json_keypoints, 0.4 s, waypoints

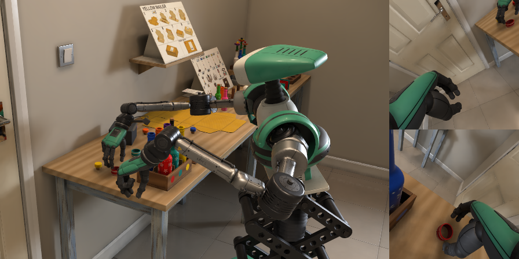R 677 -102 53, 1 0 -100, 50 87 0, 56, tips 15 11 125, 24 82 126, 6 82 125, -10 40 66, -21 39 60. L 552 379 192, 0 1 -100, -93 36 0, 13, tips 15 -33 124, 24 -61 125, 6 -61 125, -10 -40 66, -21 -40 59. Base. Camera 432 1471 822, -4 -93 -36, -100 2 5
{"right": {"points": [676.6, -101.5, 172.9, 658.3, -134.6, 52.8, 696.3, -68.6, 53.0], "thumb": [14.8, 10.9, 124.5], "index": [23.8, 82.3, 125.5], "middle": [5.9, 81.8, 125.4], "ring": [-9.6, 40.0, 66.2], "little": [-21.0, 38.7, 60.0]}, "left": {"points": [552.0, 378.1, 312.1, 537.2, 384.7, 192.1, 567.7, 372.8, 192.2], "thumb": [14.8, -33.3, 124.5], "index": [23.6, -61.1, 125.4], "middle": [6.1, -60.9, 125.2], "ring": [-9.7, -40.1, 66.1], "little": [-21.1, -39.6, 59.3]}, "base": [0.0, 0.0, 0.000]}

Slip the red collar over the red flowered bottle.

{"right": {"points": [676.0, -101.5, 152.2, 660.4, -129.9, 32.2, 693.0, -73.2, 32.3], "thumb": [14.8, 15.9, 124.5], "index": [23.8, 75.9, 125.5], "middle": [5.9, 75.5, 125.4], "ring": [-9.7, 40.1, 65.6], "little": [-20.8, 38.6, 60.0]}, "left": {"points": [551.9, 379.3, 311.7, 537.4, 385.0, 191.6, 567.8, 372.9, 191.8], "thumb": [14.8, -32.6, 124.3], "middle": [7.1, -60.2, 124.5], "ring": [-9.7, -40.1, 65.8], "little": [-21.3, -39.6, 59.1]}, "base": [0.2, 0.0, 0.000]}
